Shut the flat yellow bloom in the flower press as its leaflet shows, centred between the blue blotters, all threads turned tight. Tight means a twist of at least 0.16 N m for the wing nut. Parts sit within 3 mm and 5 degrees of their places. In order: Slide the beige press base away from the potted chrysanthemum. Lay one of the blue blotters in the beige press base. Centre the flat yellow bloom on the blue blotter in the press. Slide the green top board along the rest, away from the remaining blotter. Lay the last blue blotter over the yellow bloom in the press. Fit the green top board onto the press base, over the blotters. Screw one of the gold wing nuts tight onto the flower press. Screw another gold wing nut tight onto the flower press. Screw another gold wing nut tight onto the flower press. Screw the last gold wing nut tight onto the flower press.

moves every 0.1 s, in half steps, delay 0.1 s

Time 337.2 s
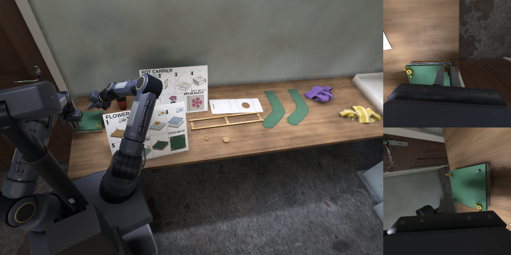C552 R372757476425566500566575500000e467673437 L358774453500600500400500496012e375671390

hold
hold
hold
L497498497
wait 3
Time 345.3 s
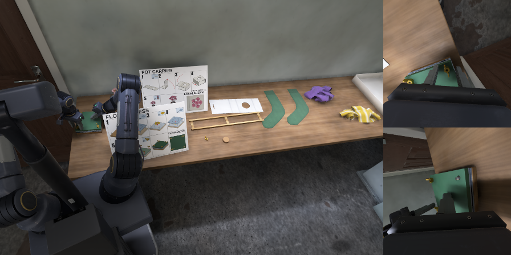C552 R372779476424565500565576500000e444676441 L357780457500600500405500530043e325688393

L501498498500412500500
L498498499500392500500
L498498499501390498500
L499498497501392498500
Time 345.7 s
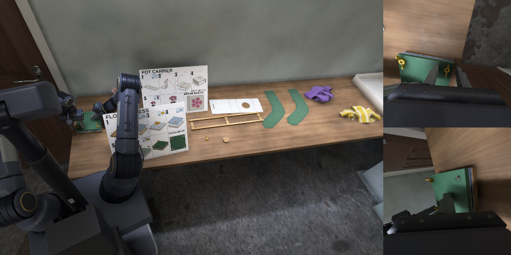C552 R372779476424565500565576500000e445676441 L357780457500600500406500467043e328685393

L501498498500388500500
L501498498500388500500
L501498498500390500500
L499498497500388500500
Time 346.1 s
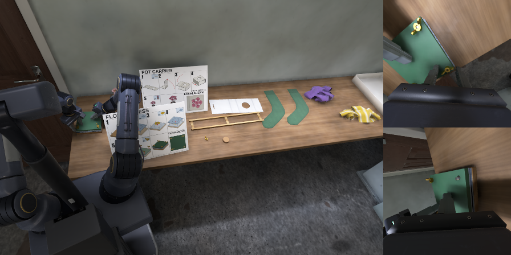C552 R372779476424565500565576500000e445676441 L357780457500600501462501407043e333681393

L499498497500390500500
L499498497499390497500
L501500498501392498500
L501500498500392500500
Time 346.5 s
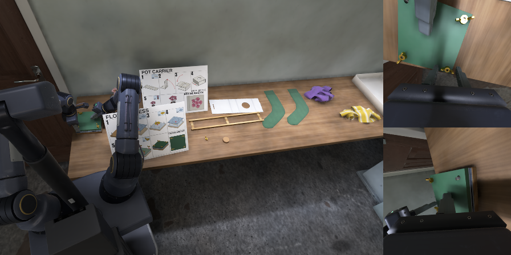C552 R372779476424565500565576500000e445676441 L357779457501600501544501410043e339678393

L501498498498390499500
L499498497498390499500
L499500497500390500500
L499500497500390500500
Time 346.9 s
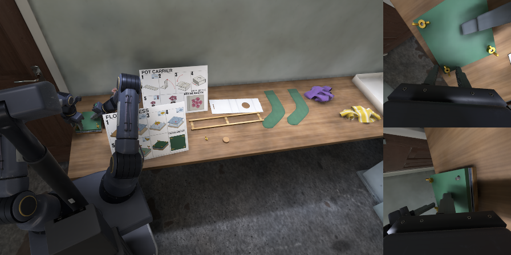C552 R372779476424565500565576500000e445676441 L357780457500600500596500472043e345675394

L499498497501392498500
L499498497501388498500
L499498497500390500500
L501498498500388500500
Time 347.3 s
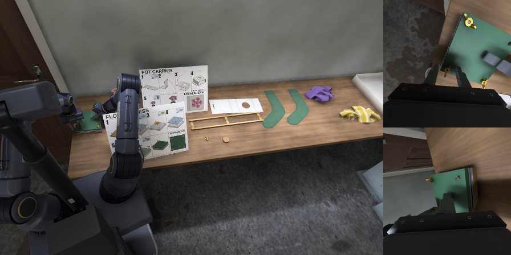C552 R372779476424565500565576500000e445676441 L357780457500600501585499553043e353674394

L501498498501392498500
L499500497501390498500
L499500497498390499500
L499498497498388499500
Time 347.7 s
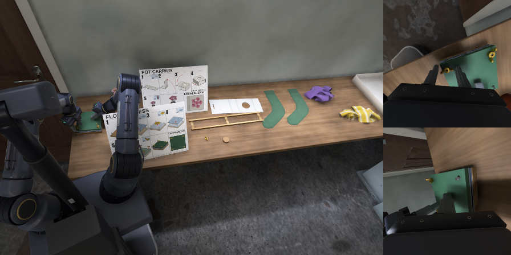C552 R372779476424565500565576500000e445676441 L357780457500600501519499598043e360673394

L501498498500388500500
L499498497500392500500
L499498497501392498500
L499498497501390498500
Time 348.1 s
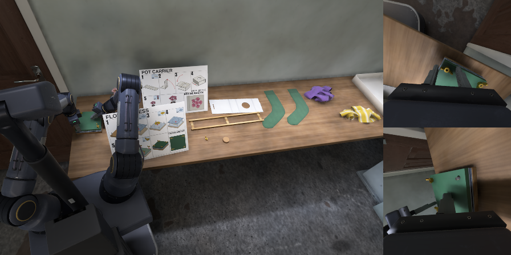C552 R372779476424565500565576500000e445676441 L357779457500600500439500579043e369675394

L499500497500398500500
L499500497500438500500
L501498498500478500500
hold
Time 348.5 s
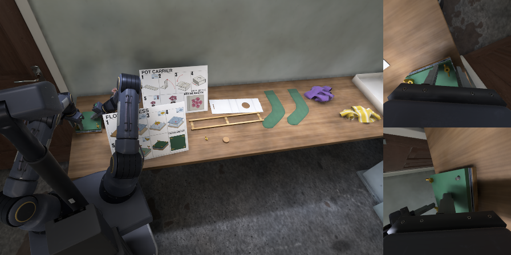C552 R372779476424565500565576500000e444676441 L357780457501600501405500531043e374677394

L499498497500500500460
L499500497500500500460
L499500497500500500460
hold
L499498497500500500465
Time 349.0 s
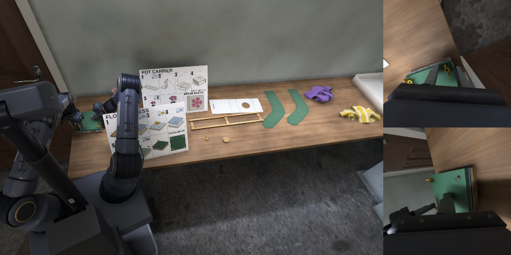C552 R372779476424565500565576500000e445676441 L357780457500600500405500531035e375677394

hold
hold
hold
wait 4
R499504497 L499498497502548501500
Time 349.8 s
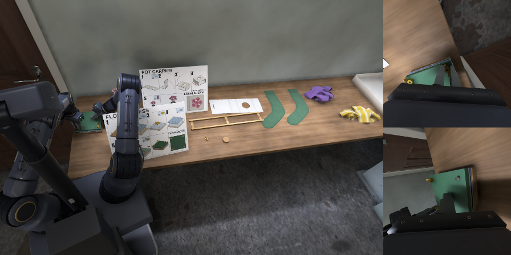C552 R372779476424565500565576500000e445676441 L357780457500600500405500530012e375677394

L499498497502594501500
R499506497 L499498497500610500500
L499498497500608500500
L498498499502610501500
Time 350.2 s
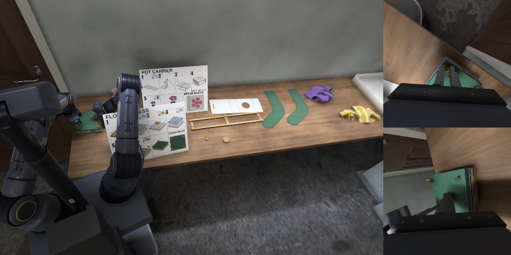C552 R372779476424565500565576500000e444676441 L357780457500600500443500582012e370675394

L498498499502610501500
L498498499502610501500
L498498499502610501500
L498498499502610501500
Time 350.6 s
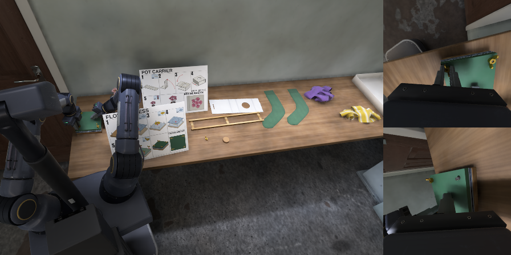C552 R372779476424565500565576500000e445676442 L357780457500600500523500597012e362674394

L498498499502610501500
L498498499502612501500
L498498499502612501500
L498498499502610501500
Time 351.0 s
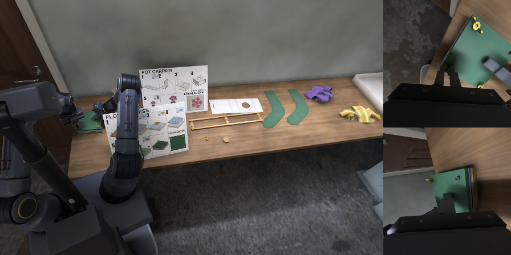C552 R372779476424565500565576500000e445676442 L357780457500600500588500547012e354674394

L498498499502610501500
L498498499502612501500
L500498500502610501500
L500498500502610501500
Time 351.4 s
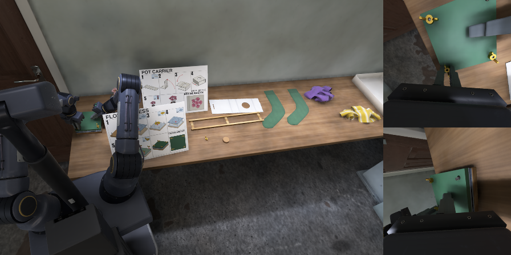C552 R372779476424565500565576500000e445676442 L357780457500600500594500466012e346675394

L500498500503608499500
L501498498503612499500
L501498498502610501500
L501498498502610501500
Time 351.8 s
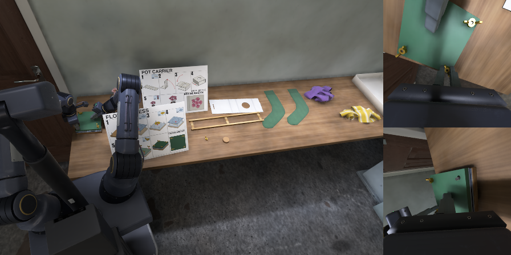C552 R372779476424565500565576500000e445676442 L357780457500600500538500408012e339678394

L501498498502612501500
L501498498500612500500
L501498498500610500500
L501498498503610499500
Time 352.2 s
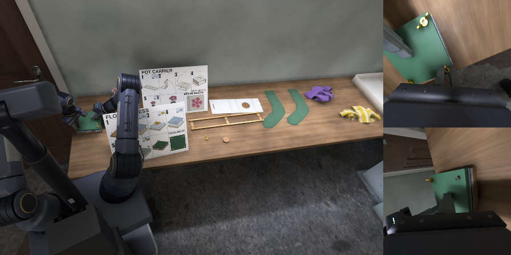C552 R372779476424565500565576500000e445676442 L357780457500600500456500410012e333681394

L501498498501608498500
L501498498500608500500
L501498498502612501500
L501498498502612501500
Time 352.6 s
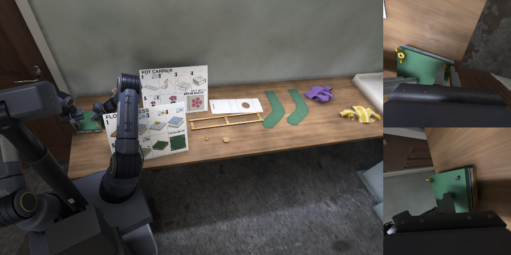C552 R372779476424565500565576500000e445676442 L357780457500600500404500472012e328685393

L499498497500602500531
L499498497500564500500
hold
L499498497502504501500
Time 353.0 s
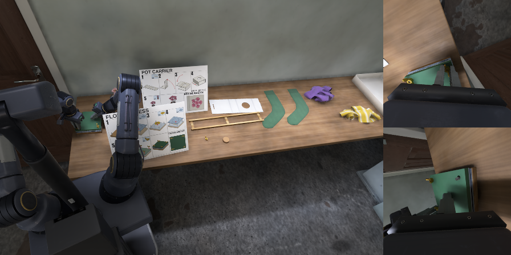C552 R372779476424565500565576500000e445676442 L357780457500600500405500530012e325688393

hold
hold
hold
hold
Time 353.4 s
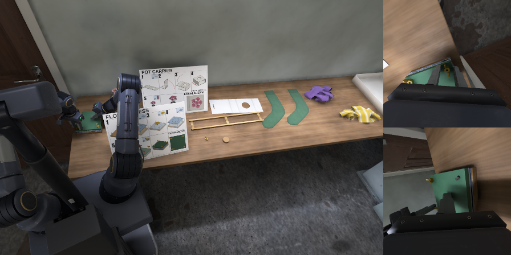C552 R372779476424565500565576500000e445676442 L357780457500600501405500531039e325688393

L501500498500492500500
L501500498500454500500
L501498498501412498500
L498498499501392498500e513490501
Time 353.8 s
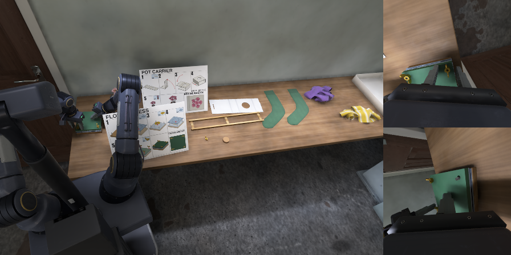C552 R372779476424565500565576500000e445676442 L357780457500600501400500507043e326687393

L499498497498390499500
L499498497498390499500
L501498498500390500500
L501498498500390500500
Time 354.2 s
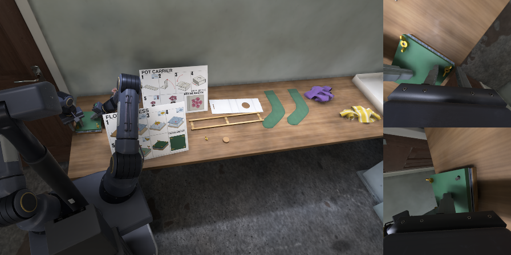C552 R372779476424565500565576500000e445677441 L357780457500600500428501431043e329684393

L499498497500392500500
L498498499500388500500
L501498498501388498500
L501498498501392498500
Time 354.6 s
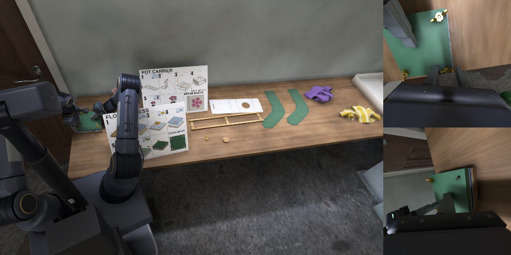C552 R372779476424565500565576500000e445677441 L357780457500600501503501400043e335680394

L499500497500388500500
L499500497500388500500
L499498497500392500500
L499498497499388497500
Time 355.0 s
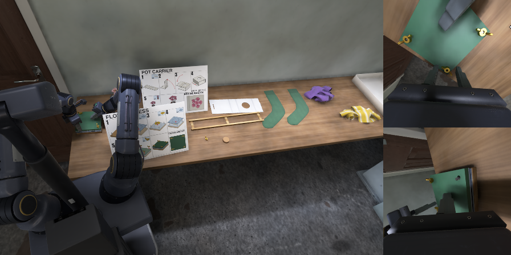C552 R372779476424565500565576500000e445677441 L357780457500600501576501435043e341677394

L501498498499388497500
L501500498500390500500
L499500497500390500500
L499498497500392500500
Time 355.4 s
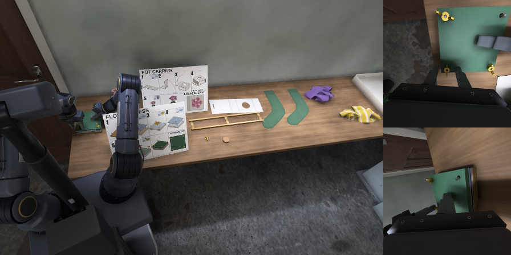C552 R372779476424565500565576500000e445677441 L357780457500600501599500513043e349675394

L499498497501390498500
L501498498501392498500
L499498497498392499500
L498498499498388499500
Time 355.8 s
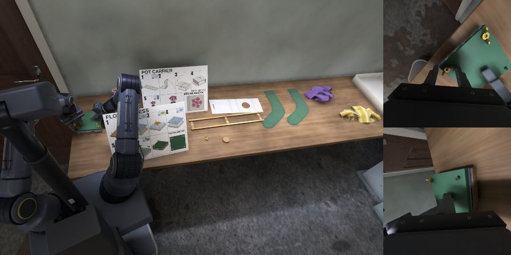C552 R372779476424565500565576500000e445677442 L357780457500600501557499582043e356673394

L498500499500388500500
L499500497500390500500
L499498497501392498500
L499498497501390498500
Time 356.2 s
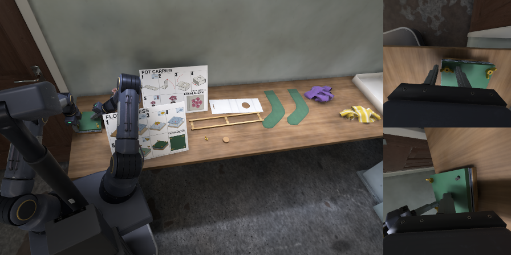C552 R372779476424565500565576500000e445677442 L357780457500600500476500597043e364674394

L501500498500390500500
L501500498500390500500
L499498497500398500500
L499498497500438500500
